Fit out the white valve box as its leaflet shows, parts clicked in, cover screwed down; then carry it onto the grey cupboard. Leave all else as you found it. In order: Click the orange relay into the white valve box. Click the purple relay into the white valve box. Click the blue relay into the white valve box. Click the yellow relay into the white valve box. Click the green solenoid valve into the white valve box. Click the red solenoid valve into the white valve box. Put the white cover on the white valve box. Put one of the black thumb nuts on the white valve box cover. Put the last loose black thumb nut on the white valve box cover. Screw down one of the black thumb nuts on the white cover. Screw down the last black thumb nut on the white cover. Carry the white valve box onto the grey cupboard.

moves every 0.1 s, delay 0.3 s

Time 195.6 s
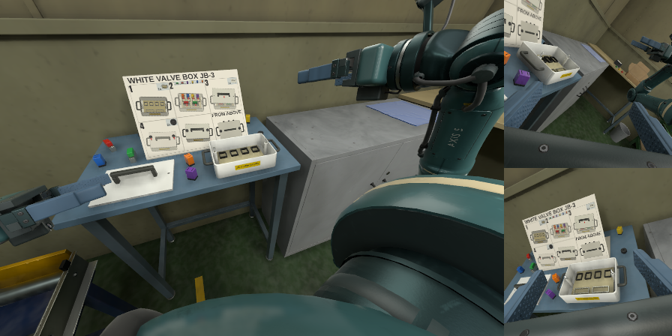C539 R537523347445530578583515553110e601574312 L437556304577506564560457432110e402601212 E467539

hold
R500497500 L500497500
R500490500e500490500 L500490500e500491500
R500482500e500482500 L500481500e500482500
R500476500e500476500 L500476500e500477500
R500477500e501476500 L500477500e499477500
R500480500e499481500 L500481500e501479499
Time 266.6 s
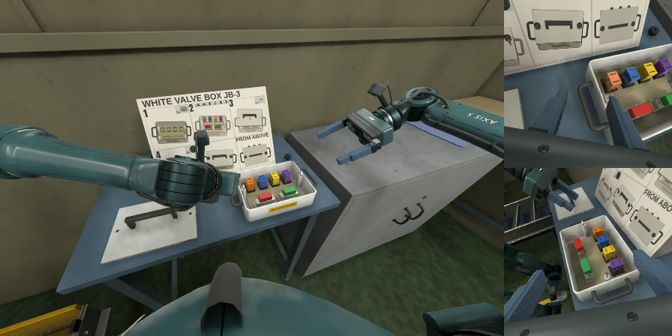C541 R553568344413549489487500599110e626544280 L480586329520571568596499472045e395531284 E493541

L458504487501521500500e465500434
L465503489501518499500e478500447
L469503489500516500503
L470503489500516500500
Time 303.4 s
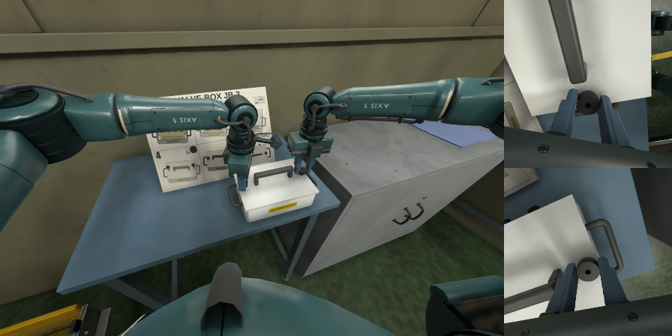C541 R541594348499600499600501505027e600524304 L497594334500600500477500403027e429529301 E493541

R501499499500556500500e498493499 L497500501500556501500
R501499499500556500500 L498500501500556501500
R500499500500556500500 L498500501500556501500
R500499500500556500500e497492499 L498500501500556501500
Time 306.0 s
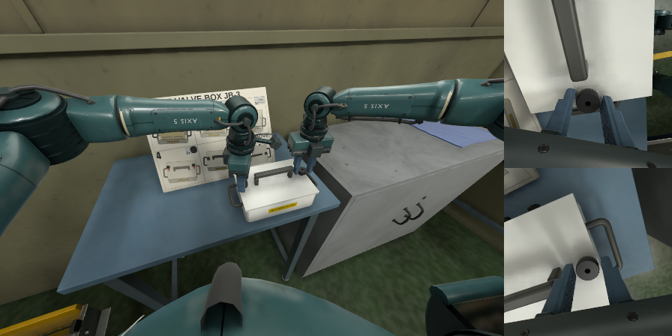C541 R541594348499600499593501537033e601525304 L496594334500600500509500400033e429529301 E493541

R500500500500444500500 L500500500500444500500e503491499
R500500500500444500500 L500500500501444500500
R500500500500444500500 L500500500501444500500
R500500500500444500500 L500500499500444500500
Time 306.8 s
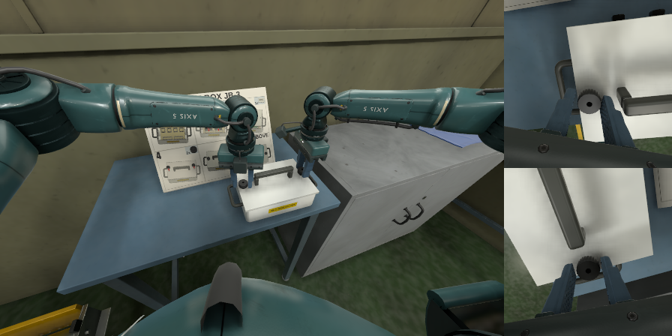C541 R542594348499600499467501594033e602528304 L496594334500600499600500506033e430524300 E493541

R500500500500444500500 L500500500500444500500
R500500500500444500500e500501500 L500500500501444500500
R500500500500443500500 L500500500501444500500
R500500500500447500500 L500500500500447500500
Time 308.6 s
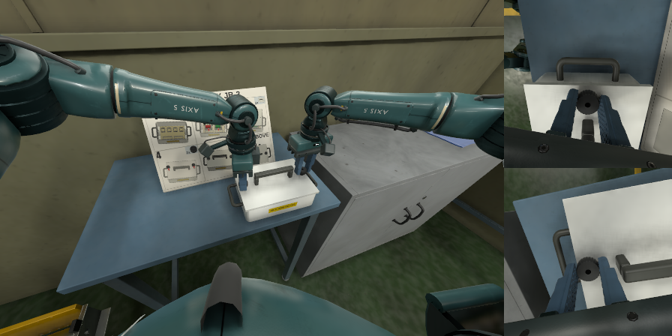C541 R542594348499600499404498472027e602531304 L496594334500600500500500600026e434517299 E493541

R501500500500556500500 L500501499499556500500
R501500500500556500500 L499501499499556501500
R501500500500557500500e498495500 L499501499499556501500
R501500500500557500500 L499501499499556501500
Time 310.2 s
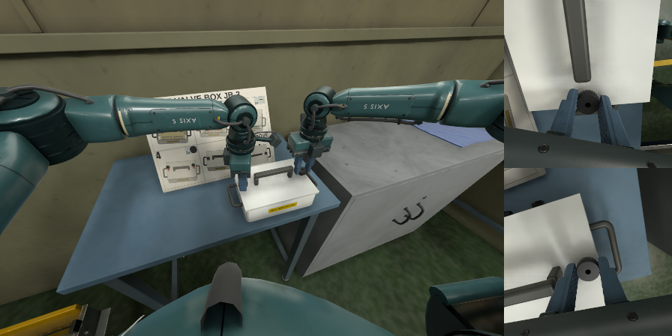C541 R541594348499600499600501505027e600523304 L497594334501600500477500403026e429531301 E493541

R500499499500556500500 L497500501500556501500
R500499499500556500500 L498500501500556501500
R500499499500556501500 L498500501500556501500e500501500
R500499499500556501500 L498500501500556501500
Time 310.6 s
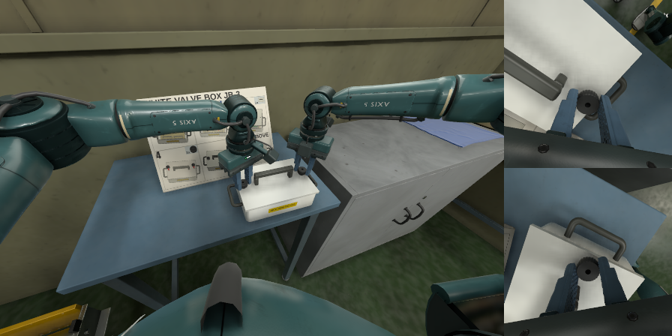C541 R541594348499600499579500438027e600522304 L497594333501600499419501442026e428533301 E493541

R500499500500553500514e496491499 L498500501500552501515
R500499500500534500506 L499500501501533501507
R500499500500513500500 L500500500501513501500
hold
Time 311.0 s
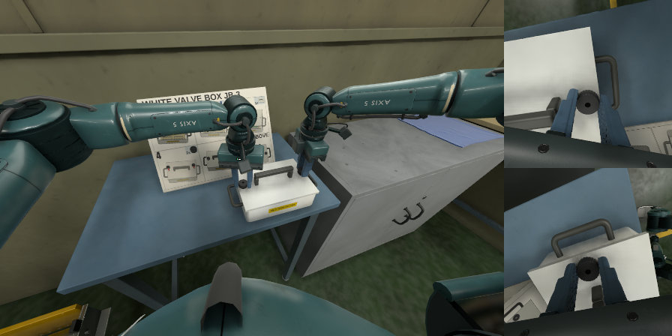C541 R541594348499600499499499400027e598518303 L496594333501600499404501529027e428534302 E493541

L500500500
hold
hold
R500500500500477500500 L500500500500477500500
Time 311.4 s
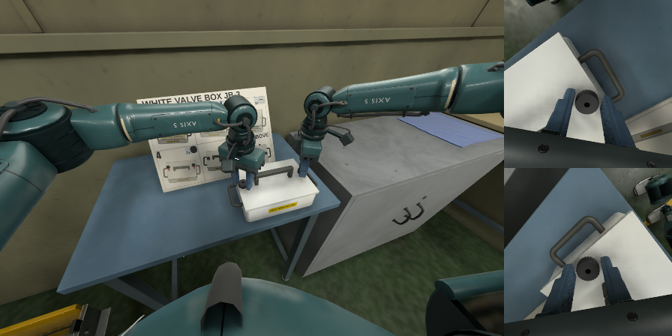C541 R541594348499600499479499402033e598517303 L496594334500600500412500548033e428534302 E493541

R500500500500455500500 L500500500500455500500
R500500500500445500500 L500500500500445500500
R500501500500444500500 L500500500500444500500
R500500500500444500500e502504501 L500500500501444499500e500493498
R500500500500444500500 L500500500501444499500
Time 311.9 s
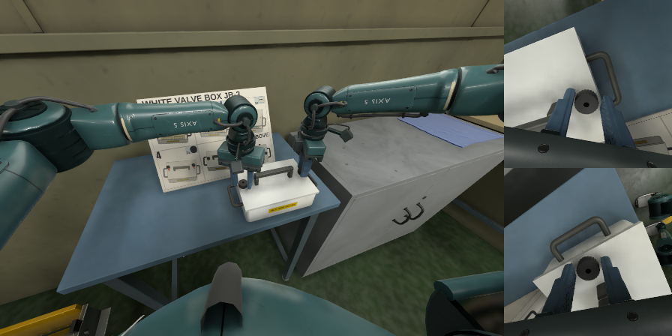C541 R541594348499600499520499402033e599520303 L496594334500600500400500508033e428534302 E493541

R500500500500444500500 L500500500500444500500
R500500500500443500500 L500500500500443500500
R500500500500444500500 L501500500501443500500
R500500500500444500500e501503500 L500500500501444500500
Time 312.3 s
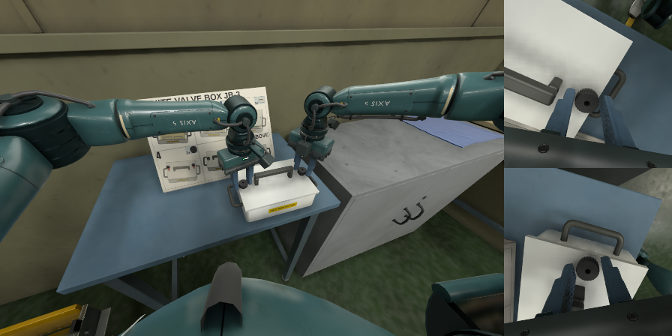C541 R541594348499600499579500439033e600522304 L496595334500600500420500441033e428532301 E493541

R500500500500444500500 L500500500500444500500
R500500500501443500500 L500500500500444499500e501492499
R500500500500444500500 L500500500501444500500
R500500499500444500500 L500499500501444500500
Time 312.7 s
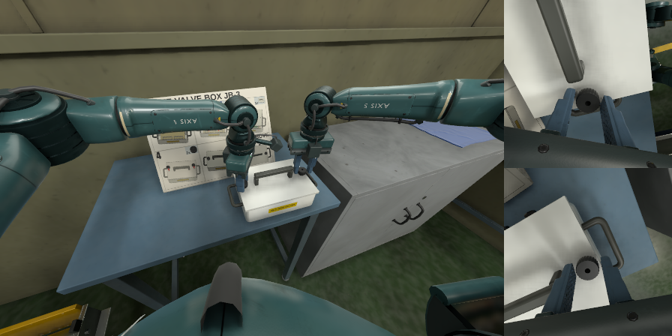C541 R542594348499600498599501517033e601524304 L496595334500600500489500401033e429530301 E493541

R500500500500444500500 L500500500500444500500
R500501500500444500500e501503500 L500500500500444500500
R500500500500444500500 L500500500501444500500
R500500500500444500500 L500500500501444500500
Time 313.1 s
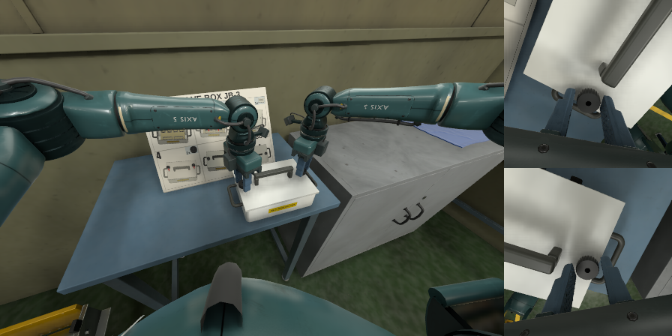C541 R541594348499600499555502583033e601526304 L496595334500600500565500424033e430527301 E493541

R500500500500443500500 L500500500500443500500
R500500500500443500500e500502500 L500499500500443500500e503490498
R500500500500444500500 L500500500501444500500
R500500500500444500500 L500500500501444500500
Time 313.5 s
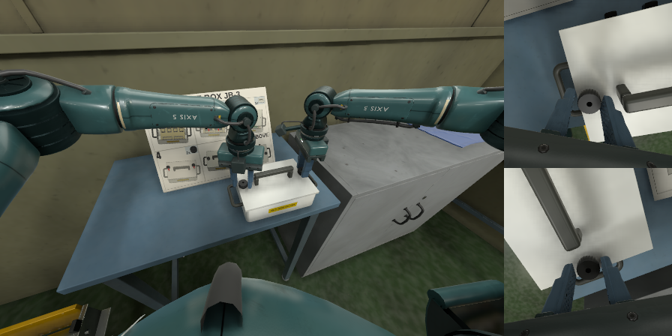C541 R542594348499600499477501597033e602528304 L496595334500600500600500495033e430525300 E493541

R500500500500444500500 L500500500500444500500
R500500500500444500500 L500500500500444500500
R500500500500444500500e500500500 L500500500501444499500
R500500500500448500500 L500500500501448500500
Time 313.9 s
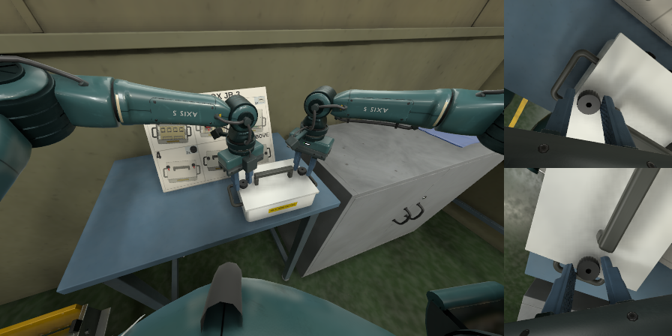C541 R541594348499600499413500549033e602529304 L496594334500600500572500570033e432521300 E493541

R499500500500466500500 L500499500500466500500
hold
hold
R500500500500500500483 L500500500500500500483
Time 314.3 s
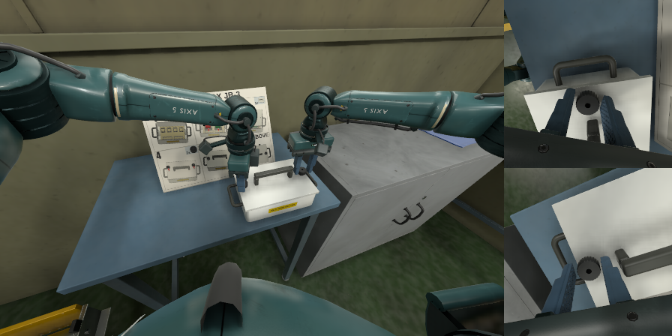C541 R542594348499600499404499472033e602530304 L496595334500600500500500600033e433517299 E493541

hold
hold
hold
hold
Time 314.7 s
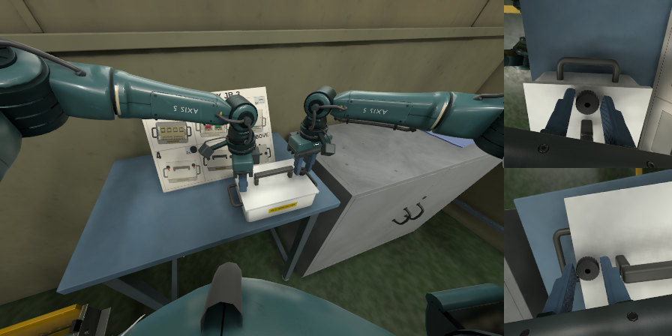C541 R541594348499600499408499461028e602531304 L496594334500600500488500599033e433517299 E493541

hold
R500500500500523500500 L500500500500523500500
R500500500500546500500 L500500500500546500500
R500500500500555500500 L500500500500556500500
R500500500500556500500e498493500 L500500500499556500500
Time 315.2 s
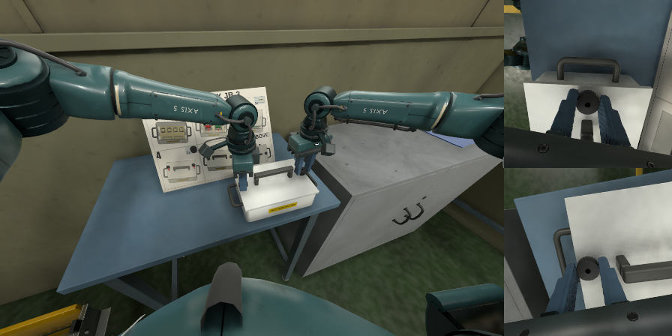C541 R541594348499600499408499461027e602531304 L496594334500600500488500599027e433517299 E493541

R500500500500556500500 L500500499499556500500
R501500500500556500500 L500500499499556500500
R501500500500557500500 L500500499499556501500e499505501
R501500500500557500500 L499500499500556501500
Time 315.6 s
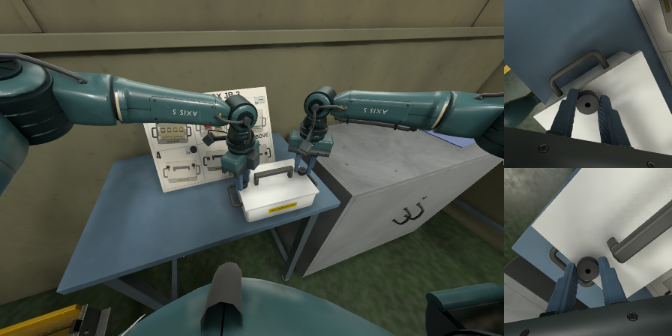C541 R541594348499600499409500542027e602529304 L496594334500600500565500576027e431522300 E493541

R501500500500556500500 L499500499500556501500
R501500500500556500500e499494499 L499500498499556501500
R501500500500556500500 L498500498499557501500
R501500500500557500500 L498500498499557501500
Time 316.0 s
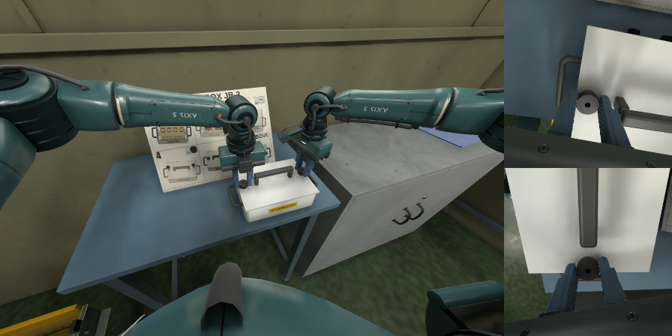C541 R541594348499600499459501591027e602528304 L497594334500600500599499514027e431524300 E493541

R501500500500557500500 L498500499499556501500
R501500500500556500500e498494500 L498500499500556502500
R501500500500556500500 L497500499500556502500
R501500500499556500500 L497500499500556501500
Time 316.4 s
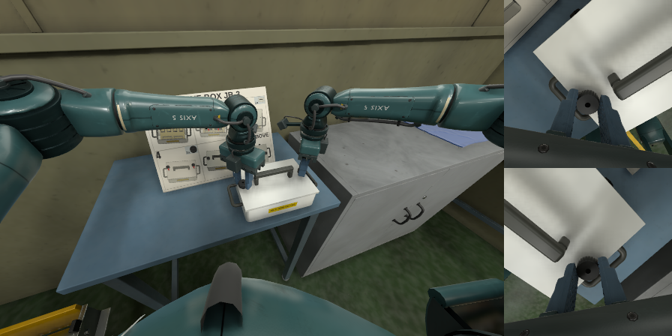C541 R541594348499600499538502592027e601526304 L497594334501600500578499437026e429527301 E493541

R501500499499556500500 L497500499499556501500
R501499500500557500500e498493499 L497500500499556501500
R501499500500557499500 L497500500500556501500
R501499501500557499500 L497500500500556501500
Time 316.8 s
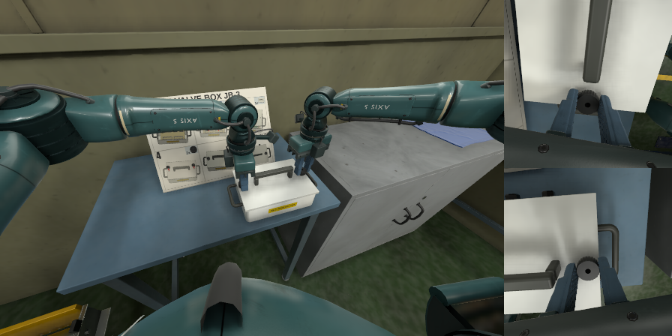C541 R541594348499600499594502535027e601525304 L497594334501600500508500400026e429530301 E493541

R501499501500557500500 L497500501500557501500e499501500
R501499500500557500500 L498500500500558501500
R500499499500557500500e497492499 L500500498500557501500
R500500500500557500500 L499501498499557501500
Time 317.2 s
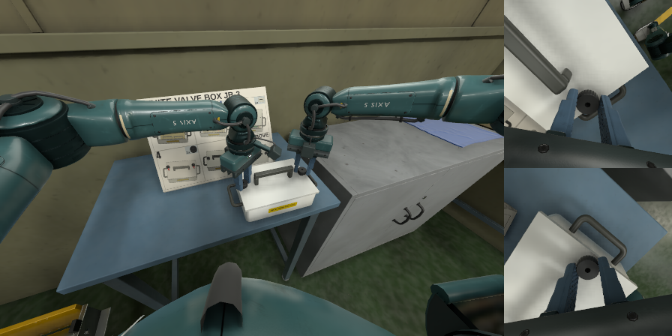C541 R541594348499600499590500457027e600522304 L497594334501600500433500425027e428532301 E493541

R500500500500557500500 L499501499499557501500
R500500500500554500500e497492499 L499500500499553501500
R500499500500534500500 L499500500500535501500
R500499500500514500500 L499500500
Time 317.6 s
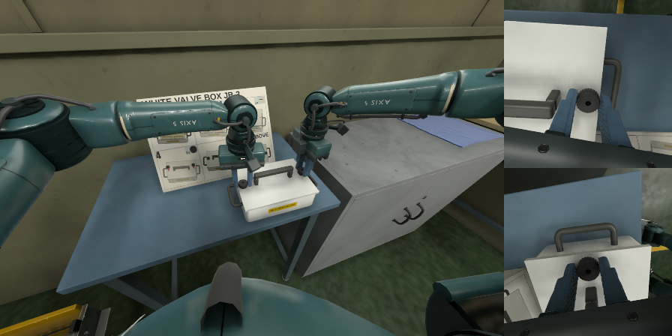C541 R541594348499600499530499405028e599520303 L497594334501600500400501498028e428534301 E493541

hold
hold
hold
hold
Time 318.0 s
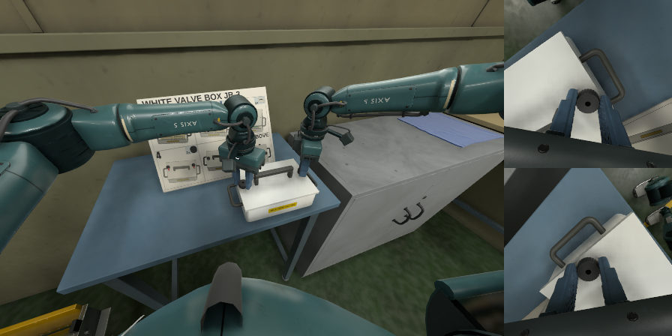C541 R542594348500600499479498402027e598518303 L496594334500600500412500547027e428535302 E493541

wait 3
R500499501500507500500 L499500500500508501500
R500498501500513500500 L499501500500514501500
R499499501501511500500 L499501500500511500500
R499499501
hold
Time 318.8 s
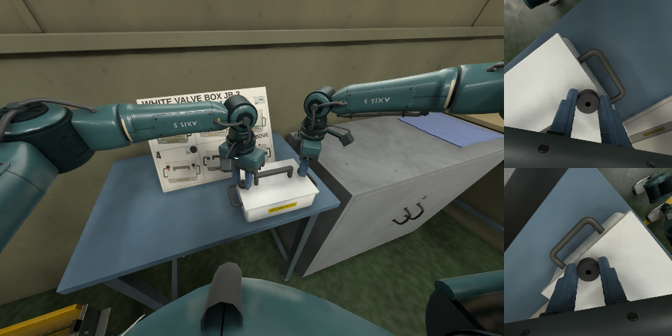C541 R542594348499600498473498404027e598518303 L496594334500600500415500553027e428535302 E493541

R499499501500501501500
hold
hold
R499499501500500500515 L499500500500500500514
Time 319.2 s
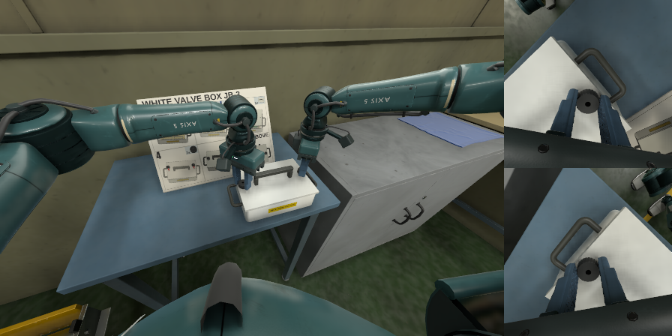C541 R542594348499600499467499406027e598517303 L496594334500600500419500558026e428535302 E493541

R499499501500500500507 L499500500500500501508
hold
L501500500500500500500
hold
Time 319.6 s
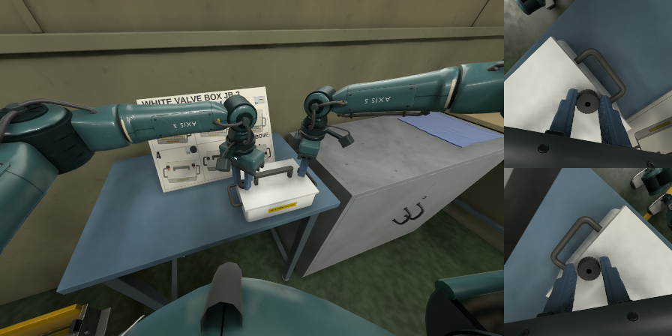C541 R541594348499600499466498406035e598517303 L496594334500600500419500558032e428535302 E493541

hold
R500498500 L500498500
R500489500 L500488500
R501478500500499500505 L500477500500499500503
R503471500501495499500 L497471499499493500500
